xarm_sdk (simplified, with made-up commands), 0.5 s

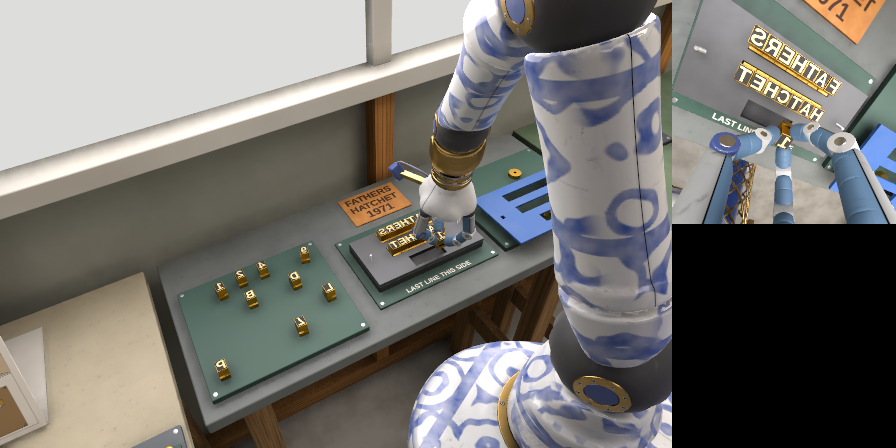R 349 -201 57, 10 -12 -99, -41 -91 7, 15, tips 0 -13 146, 14 8 146, -15 8 147. Base. Camera 89 346 665, 49 -53 -69, -78 -63 -6
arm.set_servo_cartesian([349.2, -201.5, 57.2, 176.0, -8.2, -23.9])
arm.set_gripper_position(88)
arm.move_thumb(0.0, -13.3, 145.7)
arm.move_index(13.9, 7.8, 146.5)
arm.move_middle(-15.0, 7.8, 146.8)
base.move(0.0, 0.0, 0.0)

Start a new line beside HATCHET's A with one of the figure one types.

arm.set_servo_cartesian([347.2, -202.4, 40.8, 175.4, -7.2, -23.5])
arm.set_gripper_position(3)
arm.move_thumb(0.0, -7.1, 143.2)
arm.move_index(1.2, 3.3, 140.5)
arm.move_middle(-1.0, 2.7, 139.8)
base.move(-0.1, 0.2, 0.0)
